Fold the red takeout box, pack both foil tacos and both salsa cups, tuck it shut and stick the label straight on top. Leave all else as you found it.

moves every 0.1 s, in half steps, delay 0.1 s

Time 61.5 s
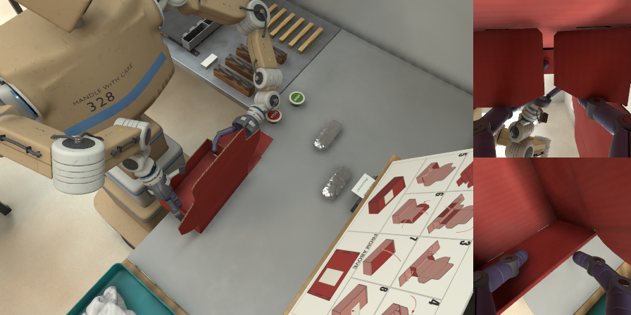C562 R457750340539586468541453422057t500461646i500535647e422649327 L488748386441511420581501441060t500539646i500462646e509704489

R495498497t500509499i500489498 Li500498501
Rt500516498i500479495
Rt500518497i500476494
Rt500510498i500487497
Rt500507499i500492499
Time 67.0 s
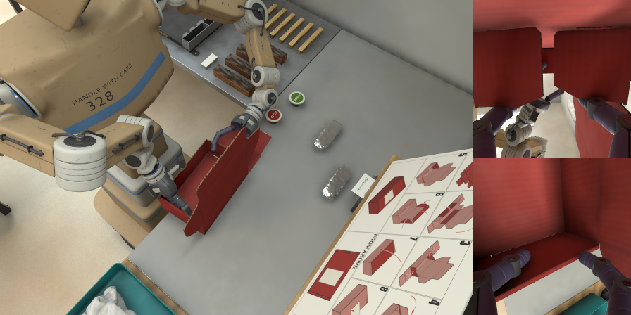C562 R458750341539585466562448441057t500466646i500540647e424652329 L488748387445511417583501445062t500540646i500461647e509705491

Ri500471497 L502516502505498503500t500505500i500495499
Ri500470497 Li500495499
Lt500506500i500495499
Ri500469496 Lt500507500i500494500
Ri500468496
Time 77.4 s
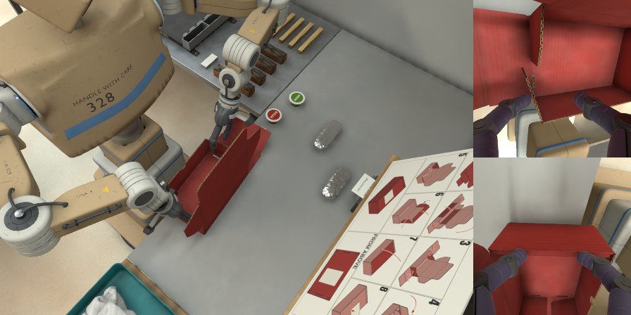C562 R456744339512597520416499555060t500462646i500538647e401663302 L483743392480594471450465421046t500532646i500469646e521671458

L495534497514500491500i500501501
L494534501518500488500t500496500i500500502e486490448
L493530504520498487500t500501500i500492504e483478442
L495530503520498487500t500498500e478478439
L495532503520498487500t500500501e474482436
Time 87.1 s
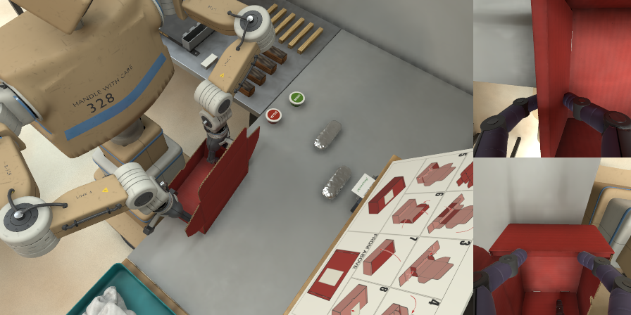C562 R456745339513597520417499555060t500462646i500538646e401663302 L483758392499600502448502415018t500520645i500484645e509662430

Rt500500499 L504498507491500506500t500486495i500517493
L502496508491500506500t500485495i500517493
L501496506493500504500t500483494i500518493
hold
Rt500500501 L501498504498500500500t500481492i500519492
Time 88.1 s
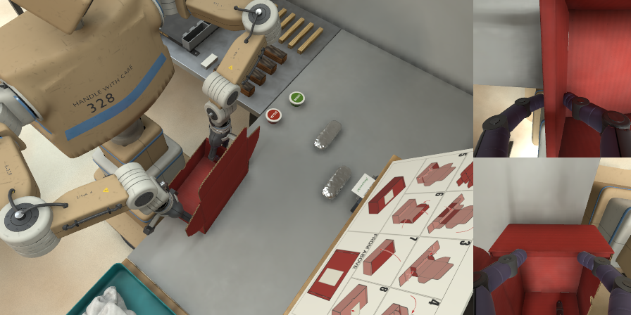C562 R456745339512597520417499555060t500461646i500538646e401663302 L483758393495600495447493415016t500519646i500486645e513663436

L501496504491500506500t500476489i500525487
L501496504488500509500t500476488i500526486
L501494504486500509500t500475488i500527486
L501494504487500507500
L500496502489500507500t500476488i500528486
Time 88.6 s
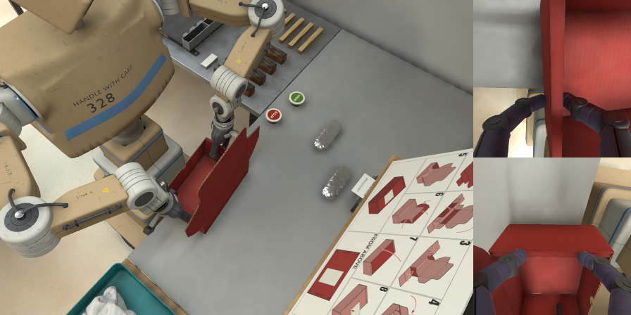C562 R456745339512597520417499555060t500461646i500538646e401663302 L483757393489598485448482417010t500515645i500489643e517664444

L500496500491498506500
L498496498493500504500t500482491i500527486
hold
hold
hold
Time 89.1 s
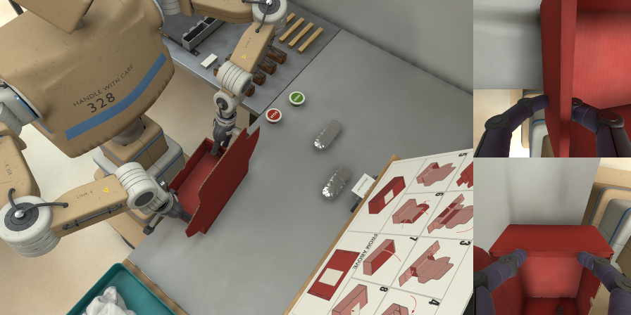C562 R456745339512597520417499555060t500461646i500538646e401663302 L484757394487597481449477417003t500511644i500490643e519666448

Rt500500501 L497502497507500496500
L497506497518500490500
L497508495521500485500
L497510495523500485500
L497512497523498485500
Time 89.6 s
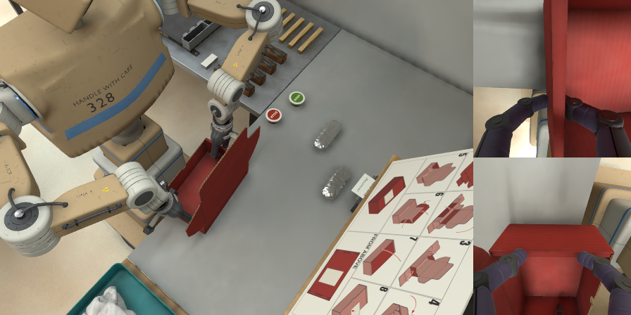C562 R456745339513597520417499555060t500461646i500538646e401663302 L484759393495600496447494415003t500510643i500490643e513664436

L497516497520498487500
L498516498512500491500i500528484
hold
hold
hold
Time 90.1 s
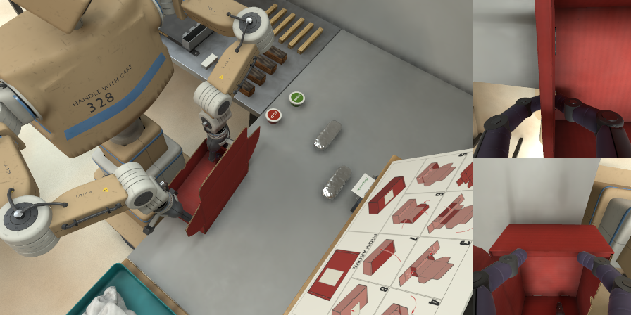C562 R456745339513597520417499555060t500461646i500538646e401663302 L483759393502600505448505415002t500508642i500489643e508663428

L500518502507500496500
L500524502515500493500
Rt500501500 L500528502516500490500e463510453
Ri500502502 L500528502514500491500e461504455
L501522504509500494500e475506471
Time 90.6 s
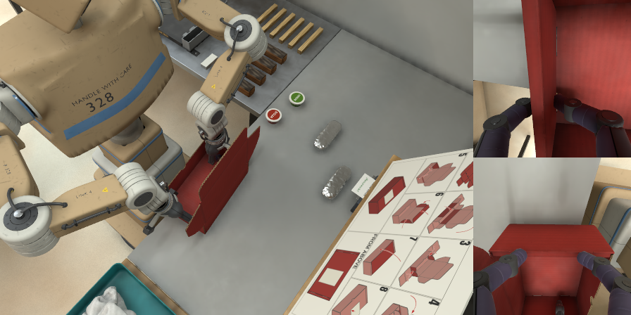C562 R456745339513597520417499555060t500462646i500538646e402663302 L483761393508599515448517416002t500507641i500488643e501662420

Le493516489
hold
Lt500487494
Rt500500499 Lt500490496i500524489
Ri500501503 L501508506t500497499i500509498
L501502504498500500500t500501500i500499500
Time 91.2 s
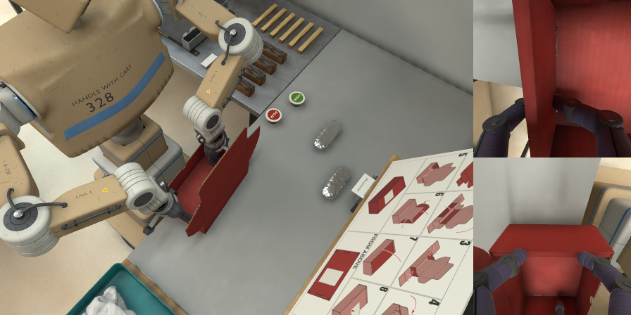C562 R456745339512597520417499555060t500461646i500538646e402663302 L483761393509598517448519417003t500507640i500487643e500663419

Ri500502503 L501502504t500503500i500498500
Rt500501501 Lt500503500i500498499
hold
hold
hold
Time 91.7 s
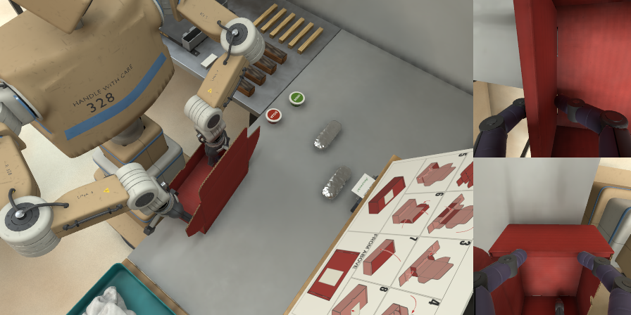C562 R456745339512597520417499555060t500462646i500538647e402663302 L483761393508598516448518416009t500511641i500485643e501663419

hold
hold
Lt500499500
L501498504
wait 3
Lt500511503i500491502
Lt500517504i500489503
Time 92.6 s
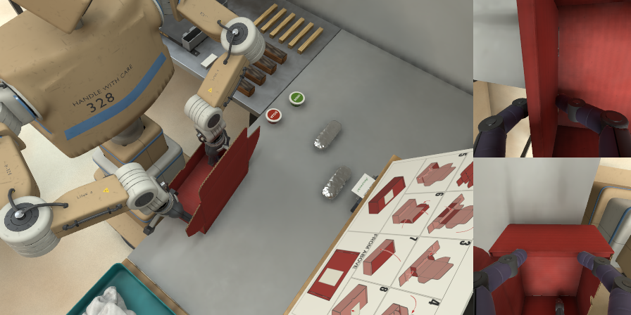C562 R456745339512597520417499555060t500462646i500538647e402663302 L484761393508598516448518416011t500512641i500484643e501663420

Lt500519504i500490502
Lt500509502i500494501
Rt500500501 Lt500502501i500496501
L498498500
hold
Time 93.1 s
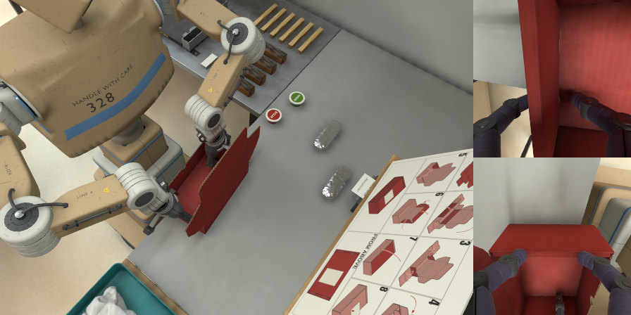C562 R456744339512597520417499555060t500462646i500538647e401663302 L484761393508598516448518416041t500529646i500471647e501663420

hold
Rt500499500i500501502
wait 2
L498482500497500503500t500502500i500498500
L498464500491500506500t500505500i500495500
L498446502483500506500t500505500i500495500
L501434504475494506500t500505500i500495500
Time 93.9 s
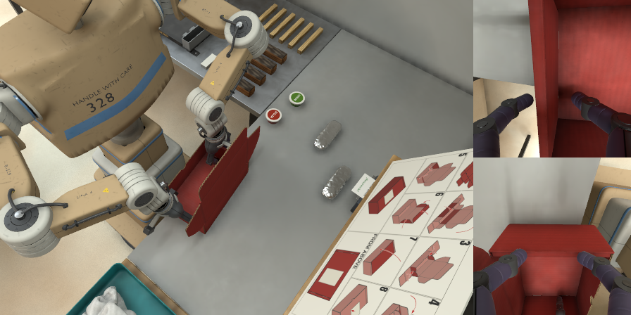C562 R456745339512597520417499555060t500462646i500538647e401663302 L483755393506599509448511415049t500533646i500468647e505658425

L503432505469468509500t500505500i500494500
Rt500499500 L507440503468440513500t500504500
L510458498475412518500
L513476493486396521500e523504550
Ri500502502 L512490489495388526500
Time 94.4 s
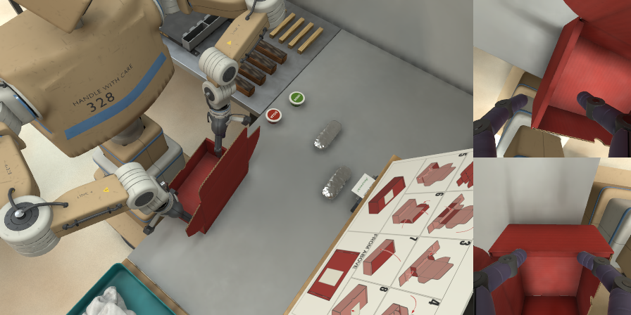C562 R456745339512597520417499555060t500461646i500538646e401663302 L485742392497599485506485401059t500538646i500462647e516654444

L512498489500386529500
L511508493505388530500
L509514496508396529500
L504516499506436519500
L500518500502478508500
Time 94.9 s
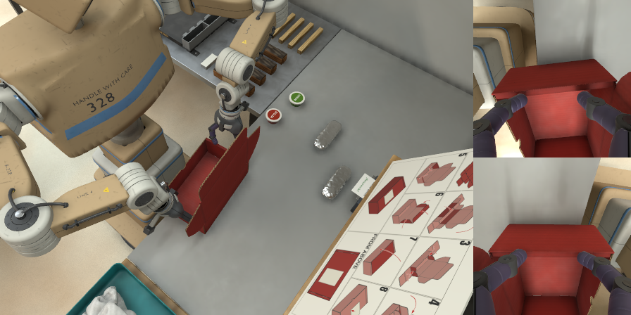C562 R456745339512597520417499555060t500461646i500538646e401663302 L488744390488598482584500446059t500538646i500462646e519661449

L498518500500496500500
L498524502
L498526502t500501501
L499526504
Rt500501500 Li500501502
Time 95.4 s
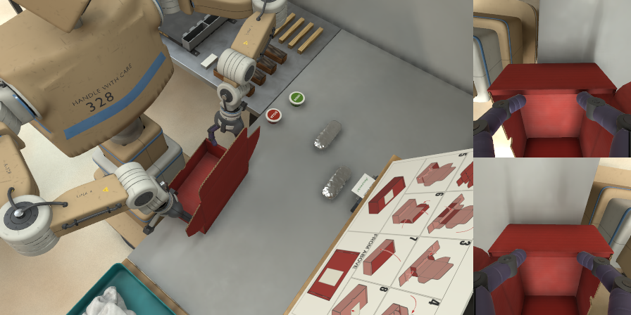C562 R456745339512597520417499555060t500461646i500538646e402663302 L488744390489597480585499448060t500537645i500461645e519661449

Ri500503502 L497526505t500502501i500502502
Lt500503502
hold
R496518501t500499501i500505503 L499524504t500505502i500500503
R497504503496496499500t500498501 L499510504t500506502
R494492501i500506503 L500496508
R483494487499496496500i500507501 L510496525500500502500t500507501i500498502
R473506471i500506500 L517506539497500503500
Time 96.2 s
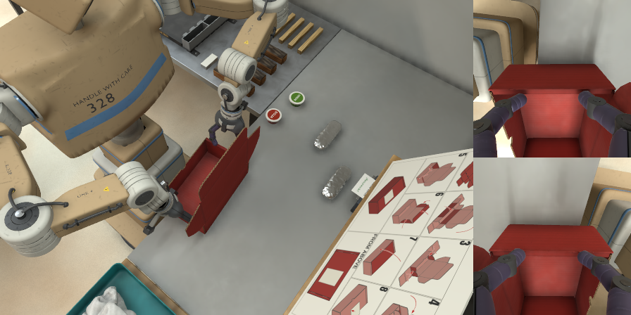C562 R455744338512597520416499554066t500459647i500542649e400662301 L490744392488597481585500448066t500543647i500461648e520661452

R479534478503498493500t500500499i500499498 L511536532495502503500t500499499i500499499
R491558496507498494500i500497498 L501560512493502504500t500497499e505538523
R504548509 L494548491t500497499i500500498e499532496
R509526514 L490526482i500500499e495522479
R509508504500504498500i500499500 L501508475500504500500e494508475
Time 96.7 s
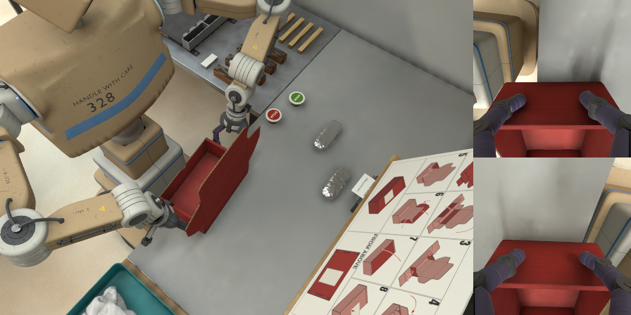C562 R454754336515596523415500553065t500459646i500540647e397669299 L490754393485596478585501447064t500541646i500460647e521668456

R508500490500508498500 L518500469498508500500e495498477
R510498479500512498500 L528498459498510500500
R511498475500514500500 L531496456498512498500
R509498477500512500500 L530496459498512498500
R508498482500510500500 L525496466500508500500
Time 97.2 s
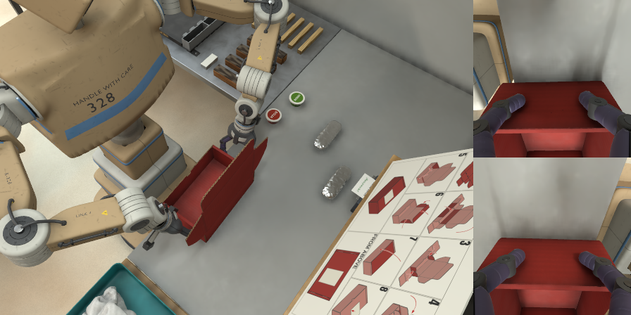C562 R457755331517596522421500561064t500459646i500540647e396670299 L498755383483596479579500439064t500541646i500460647e519667448

R504498491 L512496481500504500500
hold
hold
hold
hold
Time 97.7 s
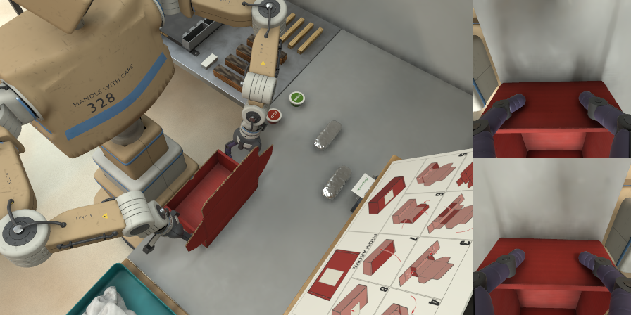C562 R457755329517596521422500563064t500459646i500540647e396670299 L499754381483596479578501437064t500541646i500460647e518667446

Li500501500 B501500500
Rt500500501 B503501500
B504501500
B505501500
Rt500501500 B506501500
B508502500
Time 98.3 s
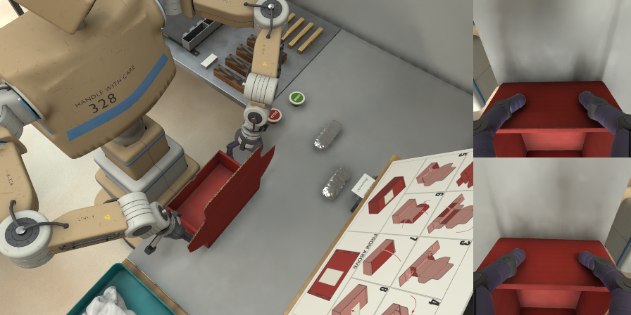C562 R459755329517596521422500563064t500459647i500540647e398670298 L501754380483596479578501437064t500541646i500460647e520667445

L498498500 B509502500
B509502501
B509502501
B510502500
Rt500500499 B511502500
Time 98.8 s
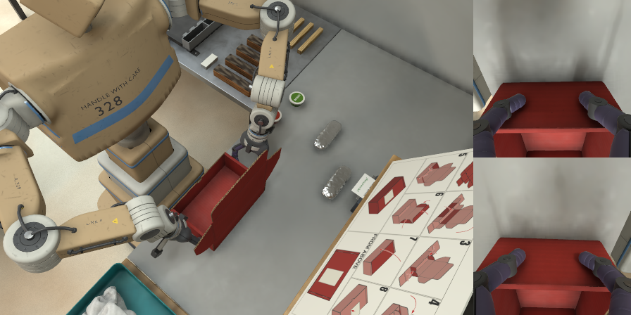C562 R463755326517596521422500563064t500460646i500540647e403670295 L506755378483596479578501437064t500541646i500460647e525667443

B510502500
Ri500499500 B510502500
B510502500
B509502500
B508502500
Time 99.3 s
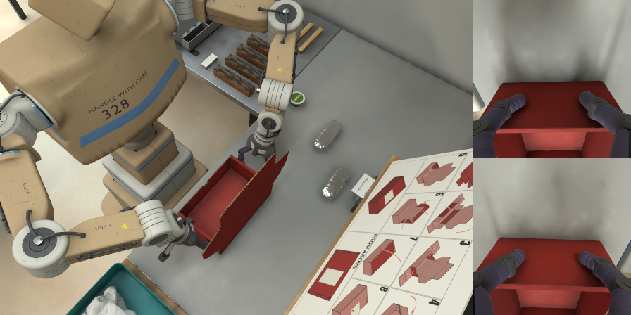C562 R468755324517596521422500563064t500460646i500540647e408670293 L511755375483596479578501437064t500541646i500460647e529667440

Li500499500 B507502500
Rt500500501 B506501500
B505501500
B504501500
hold
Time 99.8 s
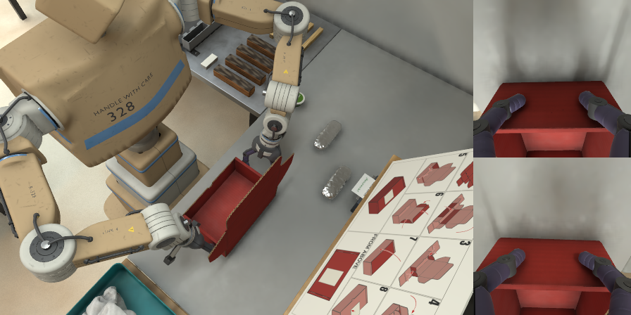C562 R471755322517596521422500563064t500459646i500540647e411670291 L514755373483596479578501437064t500541646i500460647e532667439

hold
B501500500
Li500501500 B502501500
B503501500
B505501500
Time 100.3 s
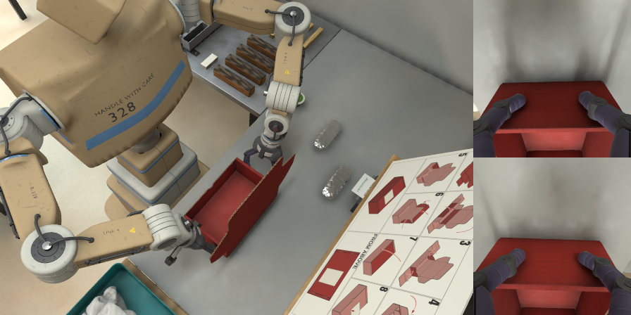C562 R472755322517596521422500563064t500459646i500540647e412670291 L515754373483596479578500437064t500541646i500460647e533667438

B506501501
Rt500500499 B507501501
B508502500
B509502500
B509502500
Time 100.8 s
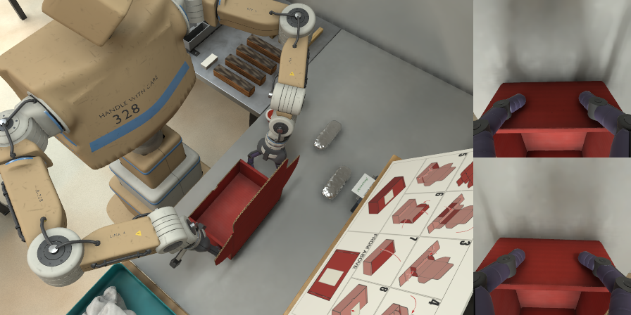C562 R476755320517596521422500563064t500459646i500540647e416670289 L518755371483596479578501438064t500541646i500460647e537667437

Ri500501500 B510502500
B510502500
Li500499500 B510502500
B510502500
Rt500500501 B510502500
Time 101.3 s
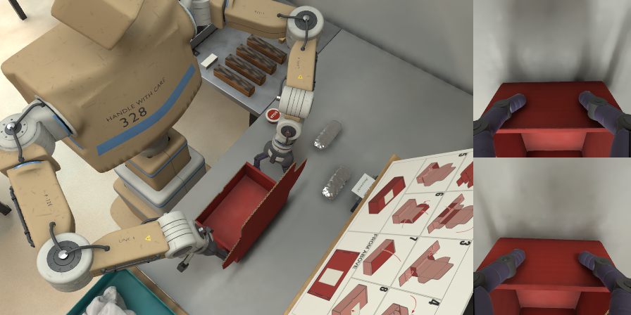C562 R481755318517596521422500563064t500459645i500540647e420670287 L523755369483596479578501438064t500541646i500460647e542667434

B509502500
B509502500
Li500501500 B508502500
B507502501
B506501501
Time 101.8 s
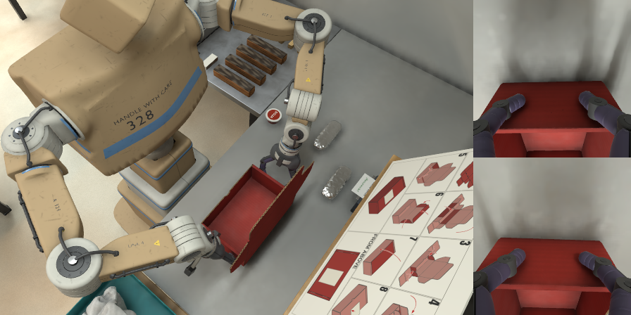C562 R485755316517596521422500563064t500460646i500540646e425670285 L527755367483596479578501438064t500541646i500460647e546667432

Ri500500501 B504501500
B503501500
hold
Ri500499500
B502501500
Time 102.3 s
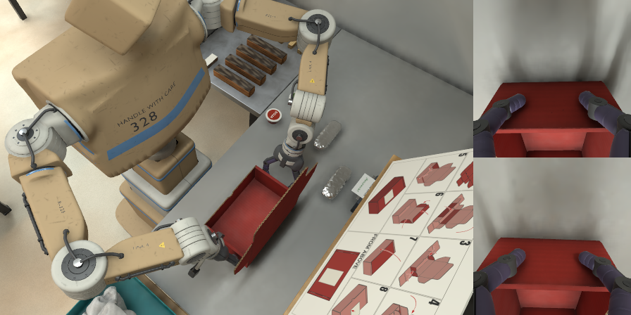C562 R487755315517596521422500563064t500460646i500540647e426670284 L529755366483596479578501438064t500541646i500460647e547667432

B505501500
Rt500500499 B507501500
Ri500500499 B508502500
B509502500
B508502500
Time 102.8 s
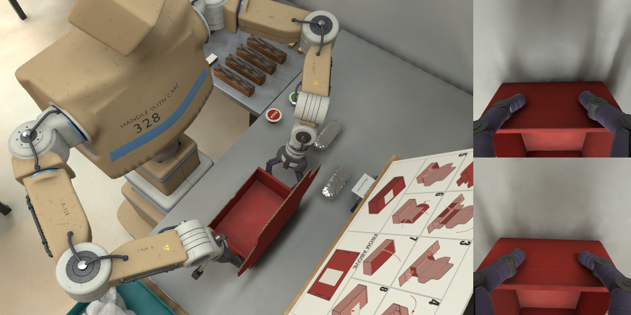C562 R490755313517596521422500563064t500459646i500540647e430670282 L532755365483596479578501438064t500541646i500460647e550667430

B507501500
hold
B502500500
Rt500500501
Ri500500501
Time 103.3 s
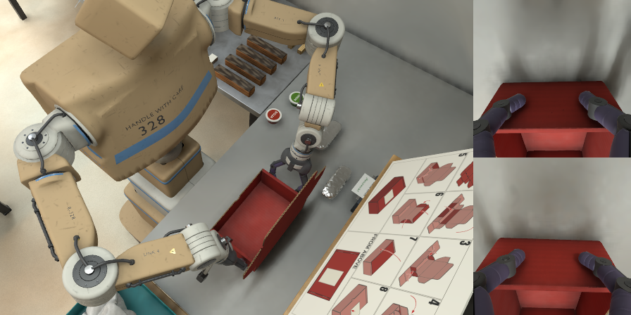C562 R492755312517596521422500563064t500459646i500540646e431670281 L534754364483596479578501438064t500541646i500460647e552667429

hold
hold
R480474476503500497500t500498500i500502500 L521486528502500498500t500502500i500498500
R464450449508500492500 L544474558505500495500i500497500
R459428437519500485500 L556478578510500492500i500498500
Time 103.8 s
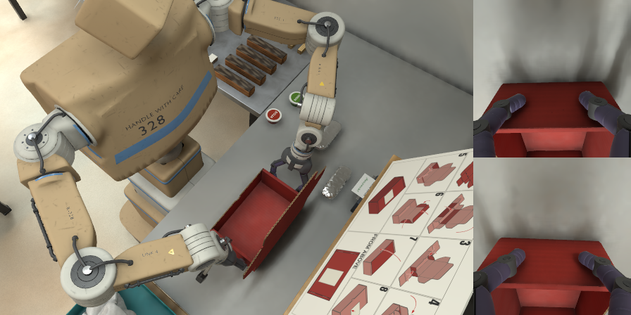C562 R490751309519596523422500563065t500459646i500541647e424667278 L537753367484597480578500438065t500542646i500460647e554665434

R468416438528500479500t500500499i500499500 L559490583516502488500t500499500i500500501
R473420443530498477500t500505499i500493499 L564496584519502485500t500499500i500501500
R477432452526498480500t500503500i500497500 L566496584521500483500
R486458472516500488500t500506500i500492499 L566496586521500483500
Rt500500501i500501500 L564496584519502485500
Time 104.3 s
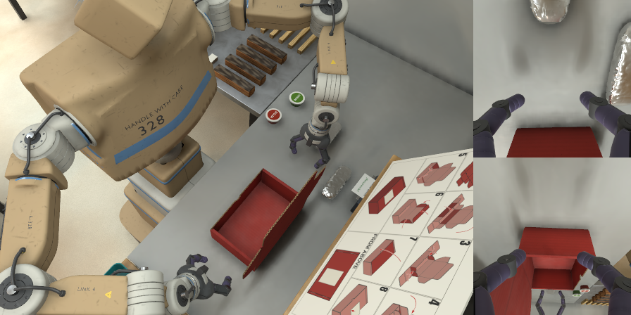C562 R483732294535583543422501562059t500461646i500537646e404664272 L555751389496600495578500437066t500542646i500459647e556660444

Rt500499500 L564498586519502485500e500482516
L561498583519502484500
L554496570517502486500
L544496558514500489500
L524496534508500492500
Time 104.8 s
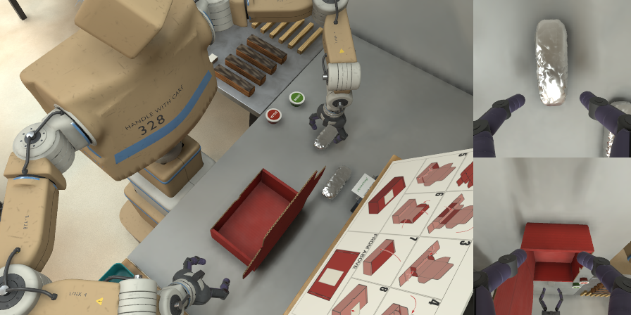C562 R483732294535583544422500562060t500461646i500538646e404664272 L572751410509599511577500436065t500542646i500459647e556657450

L507496513
hold
hold
hold
hold
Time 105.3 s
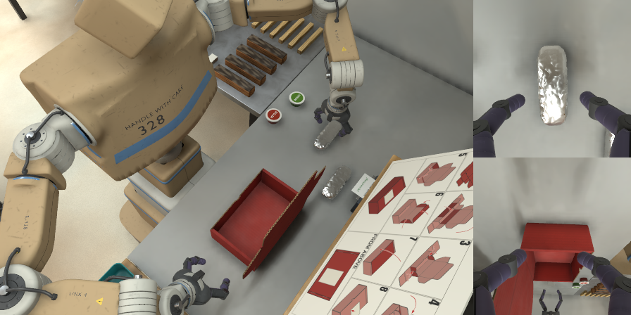C562 R483732294535583544422500562060t500461646i500538646e404664272 L574751413511598513577500436065t500542646i500459647e556657450

hold
R499496504
hold
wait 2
L498528502
L498558502t500495500i500505500
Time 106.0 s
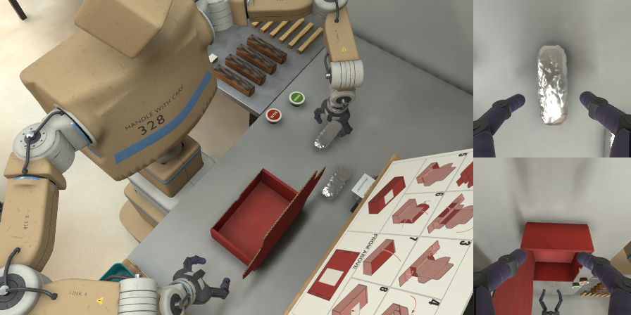C562 R483732294535583544422500562060t500461646i500538646e404664272 L574753413511598513577500436065t500542646i500459647e556658450

L499564504
L500552502t500495500i500505500
L500528502t500495500i500505500
Lt500495500i500505500
L497498503t500495500i500505500
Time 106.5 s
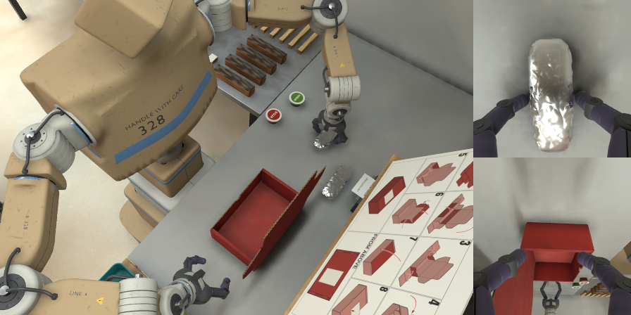C562 R483732294535583544422500562060t500461646i500538646e404664272 L575764413511598513577500436051t500534646i500466647e556665448

Lt500495500i500505500
Lt500498500i500505500
Lt500501500i500505500
Lt500498500i500502500
Lt500493498i500508498
L500492500t500488497i500515496
L498460500t500488497i500517495
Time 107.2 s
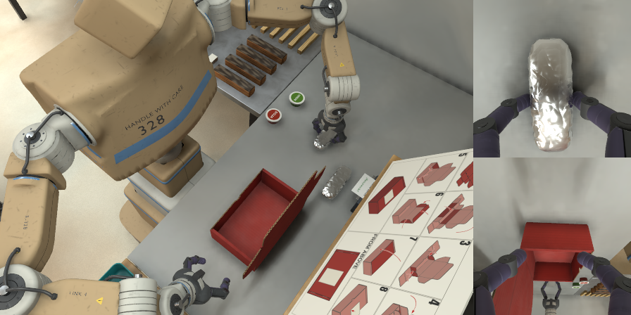C562 R483732294535583544422500562060t500461646i500538646e404664272 L574764413511598513577500436042t500529646i500470646e556665448

L496424499i500517496
L481406490498506500500e494440499
L464410475498516500500e490430492
R498498500 L441436458498530498500t500489497e488448476
L421466442496542499500e492474463
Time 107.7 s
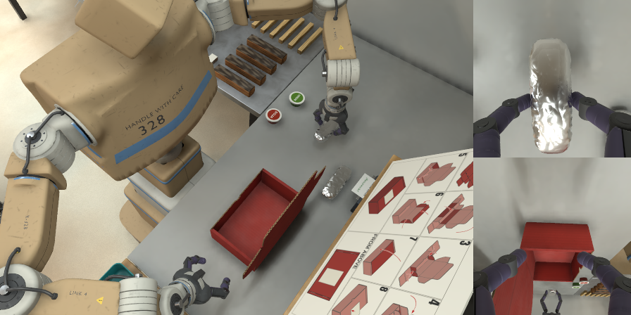C562 R483732294535583544422500562060t500461646i500538646e404664272 L570745409513599510571498430040t500528646i500471646e555651449

L411480434496546501500e488474447
L411484434496546501500e482468438
L412486438494544501500e481478441
L414484435494544501500
L417486430494546501500
